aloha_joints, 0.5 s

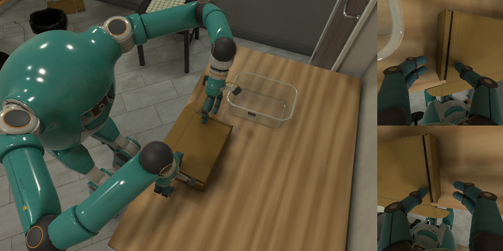R joints 102 59 -43 101 -81 100 -26, 511 -108 54, -4 28 -96, 4 -96 -28, 52, tips 0 -35 145, 12 34 146, -12 34 147. L joints 107 75 -55 108 -72 86 -27, 502 155 50, 2 -31 -95, 5 -95 31, 55, tips 0 39 145, 12 -34 147, -12 -34 147. Torso joints 335. Base. Camera 717 -402 818, -27 51 -82, 88 47 1
[1.866, 1.313, -0.966, 1.881, -1.262, 1.498, -0.470, 0.44, 0.000, 0.039, 0.145, 0.012, -0.034, 0.147, -0.012, -0.034, 0.147, 1.788, 1.029, -0.745, 1.758, -1.407, 1.745, -0.459, 0.41, 0.000, -0.035, 0.145, 0.012, 0.034, 0.146, -0.012, 0.034, 0.147, 0.335, 0.000, 0.000, 0.000]

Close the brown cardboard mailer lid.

[1.848, 1.315, -0.969, 1.887, -1.272, 1.488, -0.486, 0.45, 0.000, 0.037, 0.146, 0.012, -0.036, 0.147, -0.012, -0.035, 0.147, 1.771, 1.033, -0.748, 1.765, -1.416, 1.736, -0.477, 0.44, 0.000, -0.037, 0.145, 0.012, 0.036, 0.146, -0.012, 0.036, 0.147, 0.334, 0.000, 0.000, 0.000]
